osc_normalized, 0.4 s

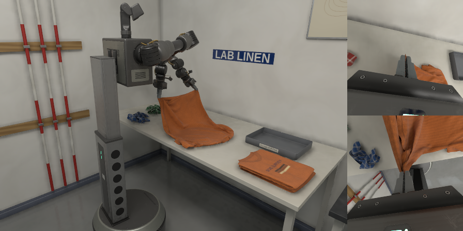R 312 45 291, -2 14 -99, 11 -98 -14, 2. L 720 94 289, 70 -11 -71, -2 -99 13, 3. Base. Camera -617 -1443 736, 55 77 -32, 81 -58 1

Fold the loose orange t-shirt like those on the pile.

[-0.032, 0.226, -0.256, 0.109, -0.110, 0.000, 0.99, -0.025, 0.228, -0.254, 0.065, 0.021, 0.060, 1.00, 0.000, 0.000, 0.000]
